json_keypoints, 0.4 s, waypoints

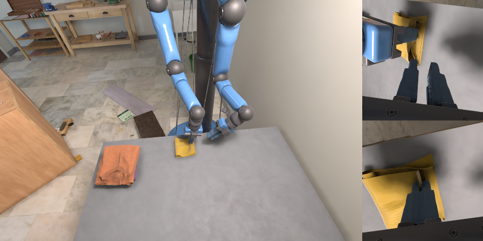R 412 200 829, 13 -12 -98, -60 78 -17, 2. L 362 303 893, 44 -56 -71, -43 56 -71, 18. Base. Camera 893 529 1643, -53 -42 -73, -57 82 -6
{"right": {"points": [396.2, 214.0, 946.9, 418.6, 191.4, 830.7, 405.4, 208.6, 826.9]}, "left": {"points": [309.8, 369.8, 978.2, 353.9, 313.4, 880.0, 370.3, 292.3, 906.9]}, "base": [0.0, 0.0, 0.000]}

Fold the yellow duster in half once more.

{"right": {"points": [395.6, 215.1, 948.5, 424.3, 183.9, 833.9, 396.6, 219.9, 826.4]}, "left": {"points": [310.3, 369.3, 978.2, 354.3, 313.0, 880.0, 370.7, 291.8, 906.8]}, "base": [-0.1, 0.0, 0.000]}
